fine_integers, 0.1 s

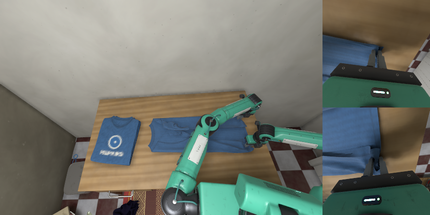R 445 -215 15, 0 8 -100, 11 -99 -8, 18. L 649 -193 16, 0 7 -100, 10 -99 -7, 7. Base. Camera 57 242 1049, 53 11 -84, 9 -99 -8
44487,-21549,1525,-30597,-1633,-11,1830,64945,-19343,1644,-30705,-1504,6,700,0,0,0

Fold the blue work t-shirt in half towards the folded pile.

44450,-21291,1165,-30617,-1638,26,1351,64959,-19202,1160,-30649,-1506,41,788,9,-15,-3
